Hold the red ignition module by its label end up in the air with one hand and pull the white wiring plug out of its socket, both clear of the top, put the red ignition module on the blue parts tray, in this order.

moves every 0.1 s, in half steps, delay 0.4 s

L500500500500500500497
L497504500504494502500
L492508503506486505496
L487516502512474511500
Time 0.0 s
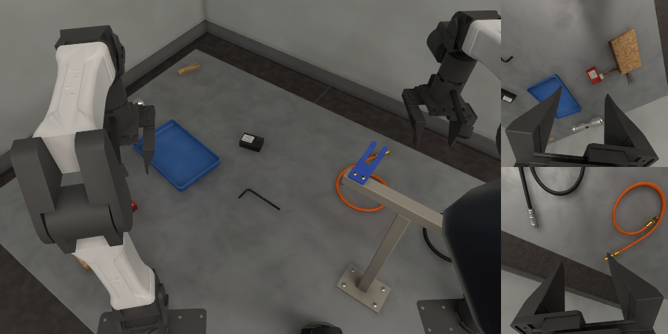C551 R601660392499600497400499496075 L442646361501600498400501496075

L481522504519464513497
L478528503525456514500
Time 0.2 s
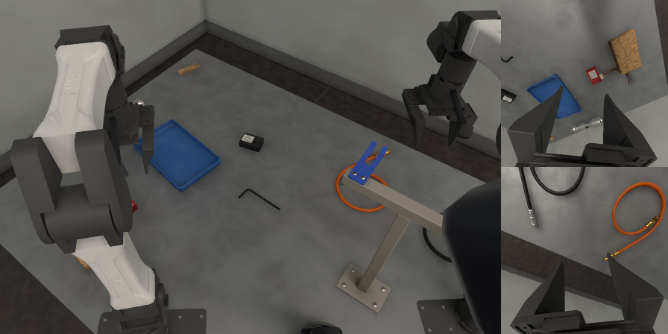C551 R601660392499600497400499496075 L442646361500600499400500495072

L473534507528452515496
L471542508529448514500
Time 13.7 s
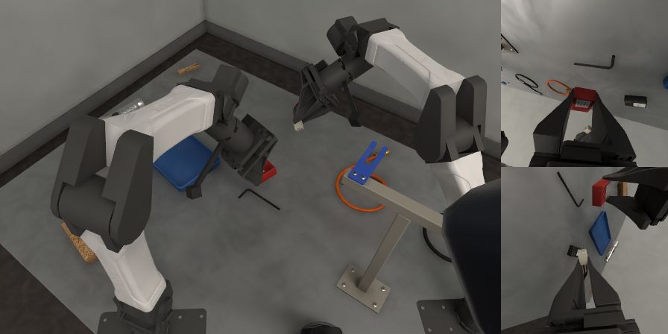C551 R525656404426566488438425475011 L498666376554584508449525582034

R529528482487528458500 L398510567507448517500
R532532483488528459500 L396510561509450516500
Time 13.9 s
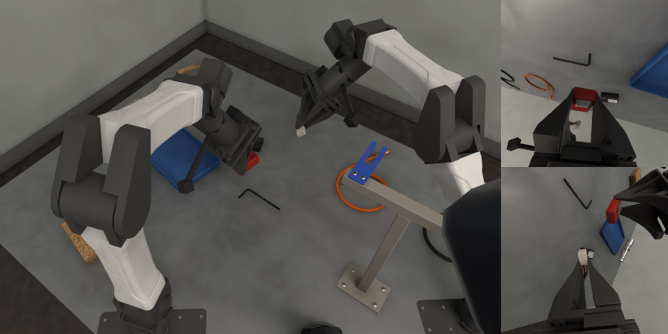C551 R527660402435575489427434486011 L488667383546587518433520572034

R529534482491526462500 L399512551508454514500
R523536481494522467500 L411516543506460513500
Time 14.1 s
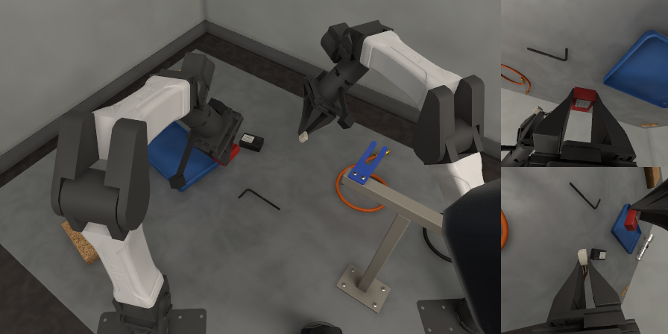C551 R529663401445583490417444497011 L478668389536589526421514560034

R517532486498516477500 L430520532507468510500
R510526493501510484500 L447522522506476505500
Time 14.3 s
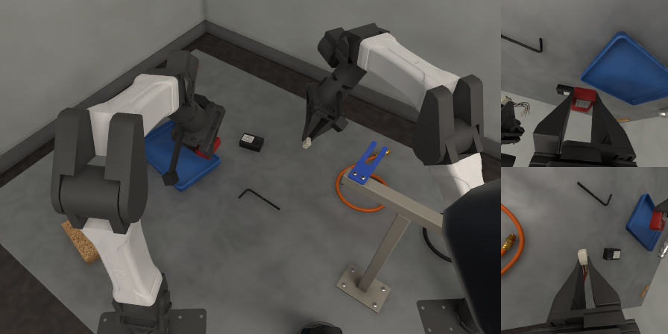C551 R532667400456589491410457507011 L468669395526591533411509545034

R505516497 L465524513505486504500
R502506499503502498500 L480526507501492502500
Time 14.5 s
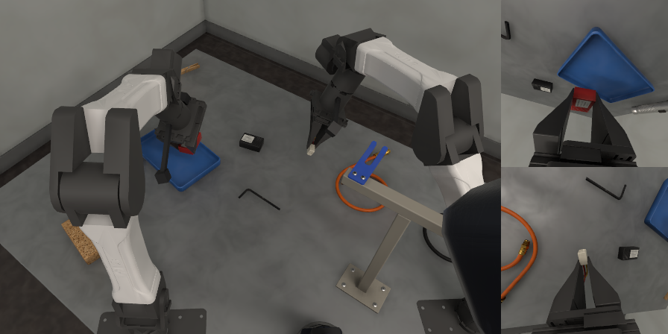C551 R535672398466594491407468516011 L459671398517591537406504533034

hold
hold
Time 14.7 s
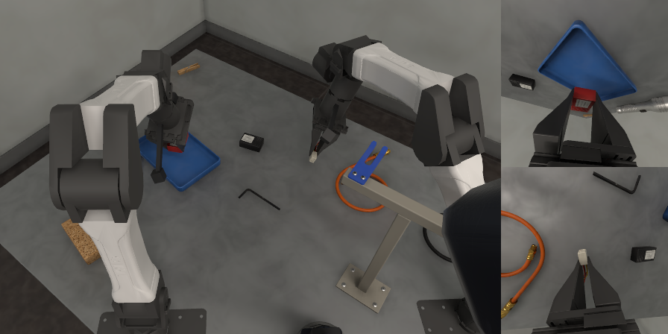C551 R536676397472596491405474520011 L454673400511591540403501525034

hold
R500514497502502499500 L498522501498498501500
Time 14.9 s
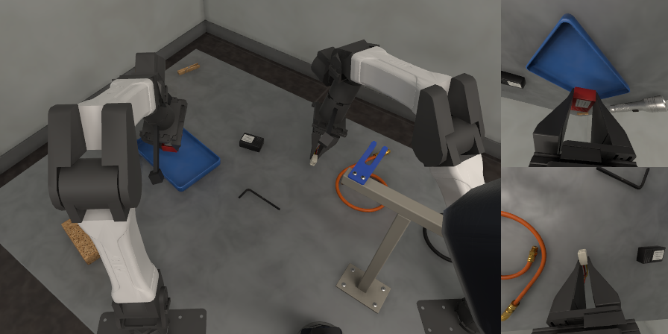C551 R537677397473596491405475520011 L452674401510591541403500523034

R500534497499502498500 L498538501496498501500
R500540497 L500552503493500500500
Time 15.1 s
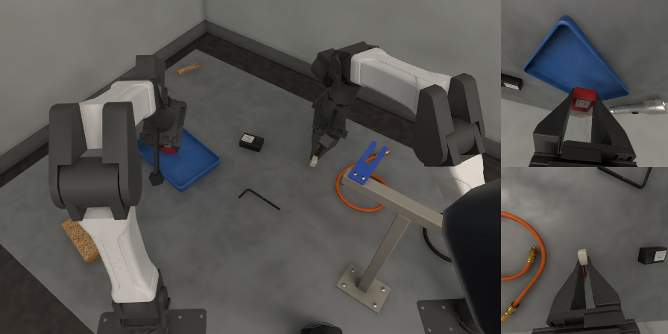C551 R537677396473596491405475520011 L452675401510591541403500523034

R498534501 L502552506493500500500
R500534497499500498500 L501544504494500502500
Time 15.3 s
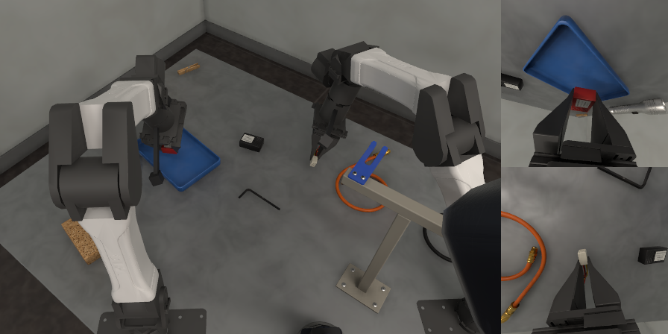C551 R537679396473596491405475520011 L452676401510591541403500523034

R501530494 L501536502
R499528496 L503528500496502501500
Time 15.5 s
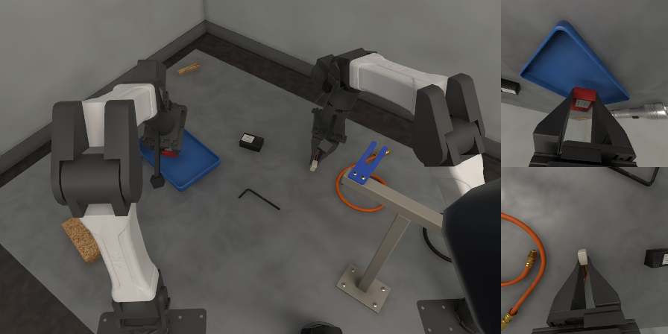C551 R537683396473596491405475521011 L453682401510592538403501523034

R499532496 L503524500
L503524500
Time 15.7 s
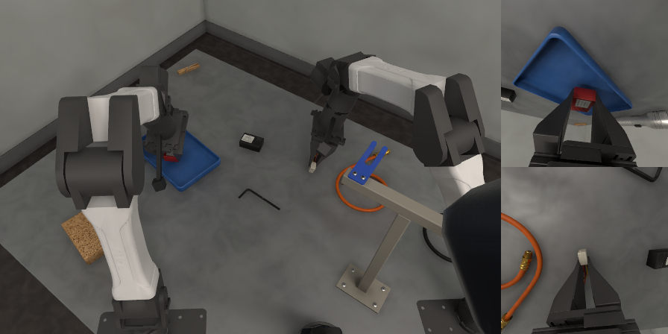C551 R537684396473596492405475520011 L452684401509593536403501523034

hold
hold
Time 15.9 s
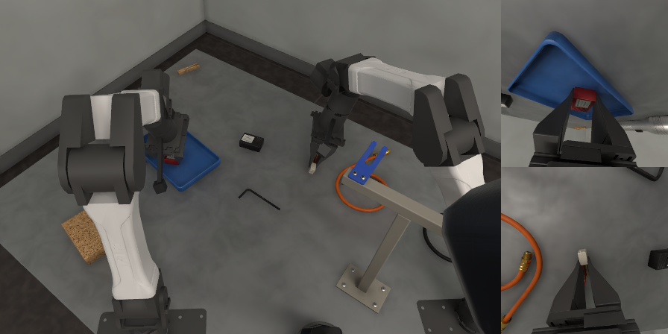C551 R537684396473596492405475520011 L452686401509593535403501523034

R500520497498500497521 L503516500497502500520
R502508499498500497525 L503508500497502500524
R502498499 L504498499
R505490497 L504488499
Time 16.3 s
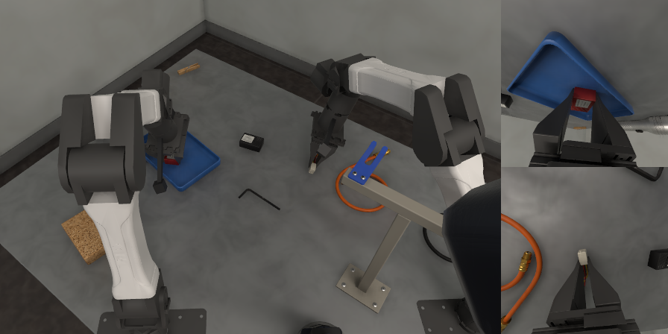C551 R536684396472596491406474521011 L452686401509593535403501523034

R503474500 L502470503
R502460503 L501452504500500500500
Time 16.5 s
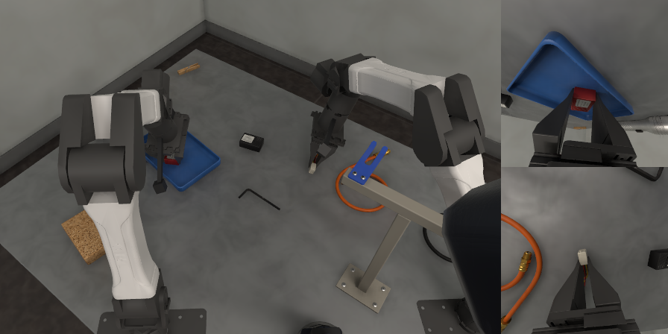C551 R536684397471595492406474521030 L452686401509593536403501523055

R501450504 L502438503
R500444503 L504428502
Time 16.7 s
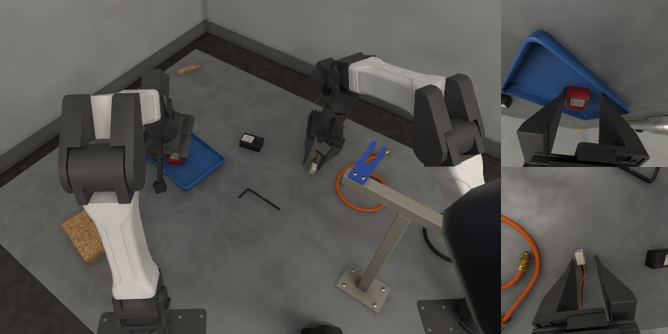C551 R537683396472596490406475521036 L452685400509593535403501523058

R501448504 L503430505
R503460500 L503440508
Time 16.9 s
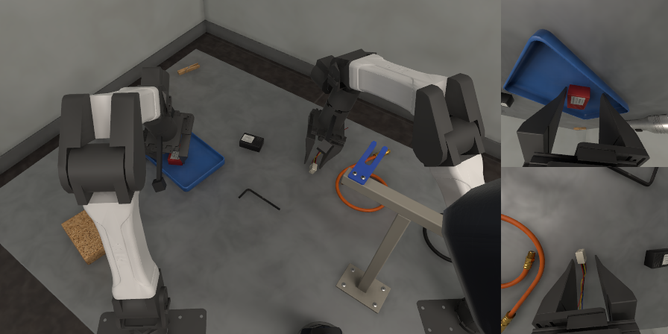C551 R537679396473596490405475521036 L452683400509594533403502523058

R503474498 L503456505
R503486498 L504468502
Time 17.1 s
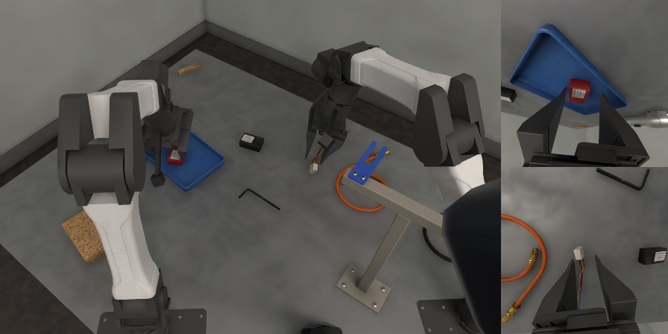C551 R537674396473596490405475521036 L452678400509594533403502523058

R503496500 L504476502
R501502502
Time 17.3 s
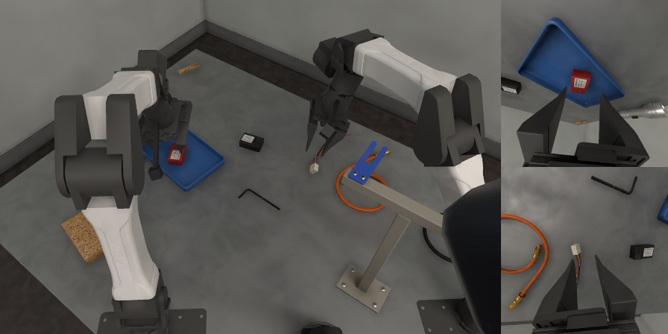C551 R536668396472596491406474521036 L452672401509594533403502523058

hold
L504486502
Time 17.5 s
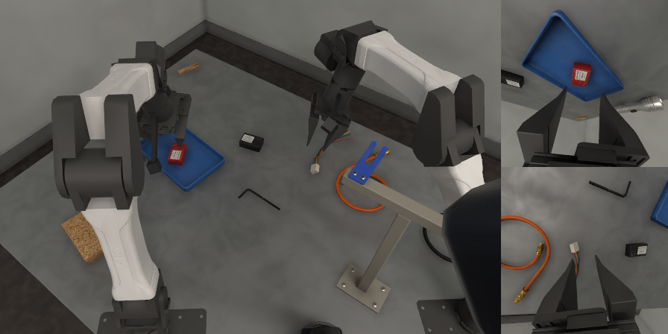C551 R537665396472596491406475521036 L452670401509594533403502523058

hold
hold
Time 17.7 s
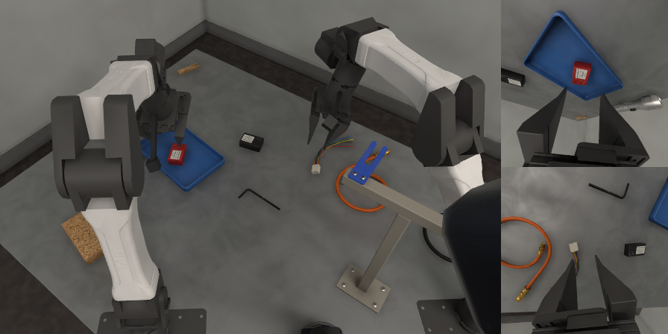C551 R537664396472596490406475521036 L452669401509594533403502523058

hold
hold
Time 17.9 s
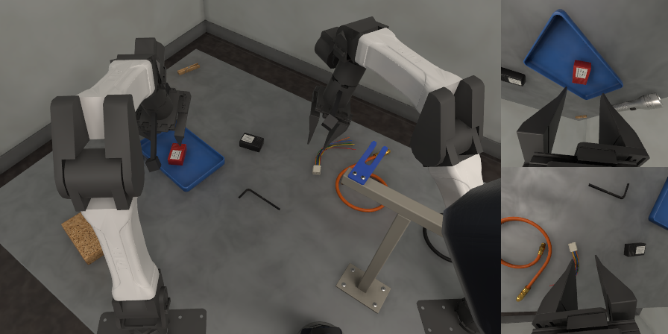C551 R537664396472596490405475521036 L452669401509594533403502523058

hold
hold
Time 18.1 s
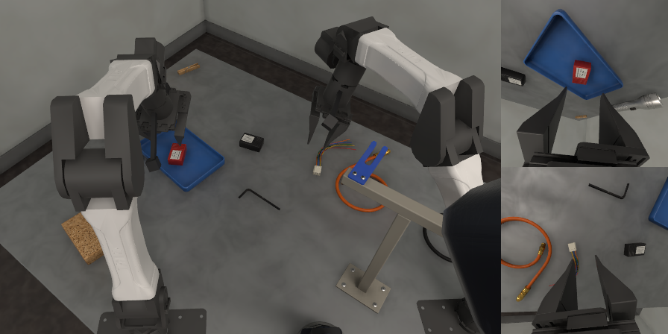C551 R537664396472596490405475521036 L452669401509594533403502523058

hold
hold
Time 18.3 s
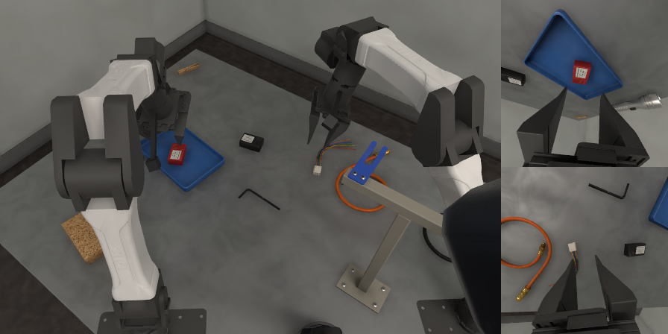C551 R537664396472596490405475521036 L452669401509594533403502523058

hold
hold
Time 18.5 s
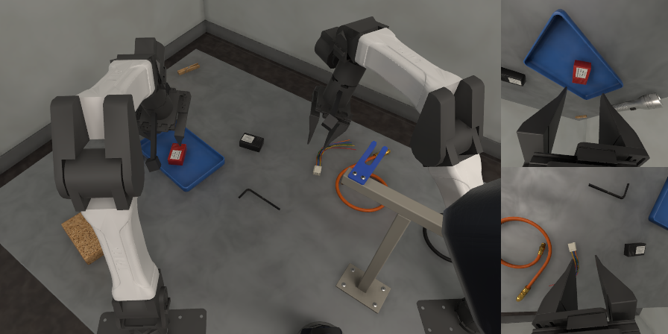C551 R537664396472596491405475521036 L452669401509594533403502523058

hold
hold
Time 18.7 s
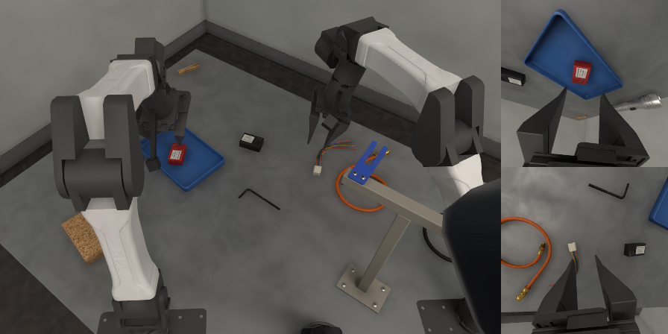C551 R537664396472596491405475521036 L452669401509594533403502523058

hold
hold
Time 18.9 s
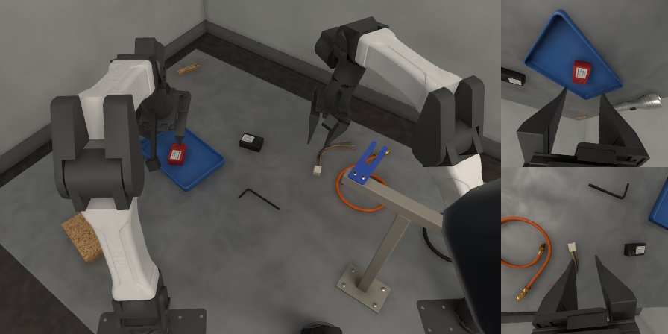C551 R537664396472596491405475521036 L452669401509594533403502523058

done
